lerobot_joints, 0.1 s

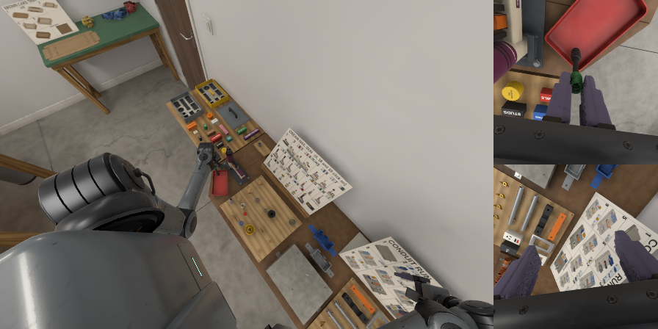R joints 19 10 9 93 16 -114 21, 511 -392 389, 0 0 -100, 74 67 0, 94. L joints -5 -8 46 88 12 -79 33, 268 480 140, 0 0 -100, -100 -2 0, 16. Torso joints 746. Base. Camera 195 48 1053, 24 33 -91, 81 -59 0
{"right_j1.pos": 19.3, "right_j2.pos": 10.2, "right_j3.pos": 9.4, "right_j4.pos": 92.6, "right_j5.pos": 16.3, "right_j6.pos": -114.2, "right_j7.pos": 20.6, "right_grip.pos": 100, "left_j1.pos": -4.5, "left_j2.pos": -8.1, "left_j3.pos": 45.7, "left_j4.pos": 88.2, "left_j5.pos": 11.9, "left_j6.pos": -78.7, "left_j7.pos": 33.5, "left_grip.pos": 17, "t1.pos": 745.7, "forward.pos": 0.0, "left.pos": 0.0, "turn_left.pos": 0.0}

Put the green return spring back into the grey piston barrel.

{"right_j1.pos": 19.3, "right_j2.pos": 10.2, "right_j3.pos": 9.3, "right_j4.pos": 92.6, "right_j5.pos": 16.3, "right_j6.pos": -114.2, "right_j7.pos": 20.6, "right_grip.pos": 100, "left_j1.pos": -5.9, "left_j2.pos": -7.4, "left_j3.pos": 43.3, "left_j4.pos": 94.3, "left_j5.pos": 13.5, "left_j6.pos": -84.7, "left_j7.pos": 34.1, "left_grip.pos": 9, "t1.pos": 745.7, "forward.pos": -0.1, "left.pos": 0.1, "turn_left.pos": 0.0}
